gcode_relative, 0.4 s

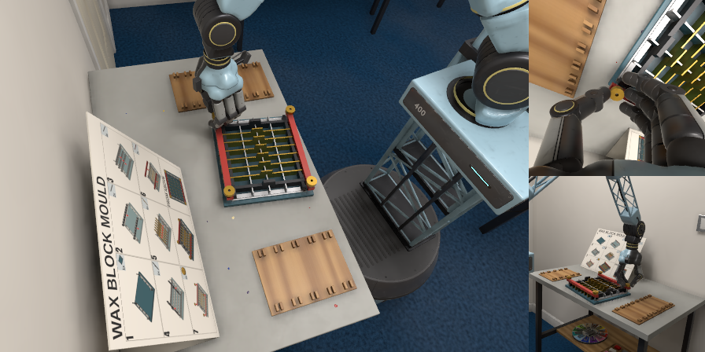R 582 -332 871, 0 0 -100, -24 97 0, 22, tips 0 -23 175, 30 18 177, 0 23 178, -30 16 176. Camera 836 243 1610, -32 -40 -86, -88 46 11

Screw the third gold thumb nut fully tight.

G91 G1 X-0.1 Y0.8 Z0.6 A0.0 B0.0 C-44.9 S0.0
M100 (thumb) 0.0 1.2 -0.5
M100 (index) 0.0 -2.7 -1.0
M100 (ring) 0.0 -1.4 -0.6
